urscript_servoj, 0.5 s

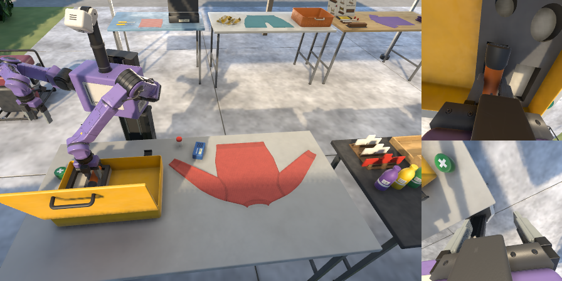R joints 169 81 35 141 -24 -121 98, 310 -270 222, 0 0 -100, 0 -100 0, 94. L joints 134 9 32 99 -24 -58 79, 497 98 90, 0 0 -100, 30 -95 0, 34. Torso joints 703. Base. Camera 1049 747 999, -70 -12 -70, -20 98 3
servoj([2.9579, 1.4192, 0.6051, 2.4670, -0.4256, -2.1094, 1.7089]) # right
rq_move(0) # right
servoj([2.3349, 0.1588, 0.5590, 1.7248, -0.4109, -1.0073, 1.3726]) # left
rq_move(162) # left
set_torso([0.703])
set_base([0.000, 0.000, 0.0000])

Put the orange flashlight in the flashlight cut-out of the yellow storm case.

servoj([2.9589, 1.4204, 0.6049, 2.4679, -0.4250, -2.1107, 1.7102]) # right
servoj([2.3098, 0.1468, 0.5456, 1.7227, -0.4307, -0.9707, 1.3662]) # left
rq_move(184) # left
set_base([0.000, 0.000, 0.0001])
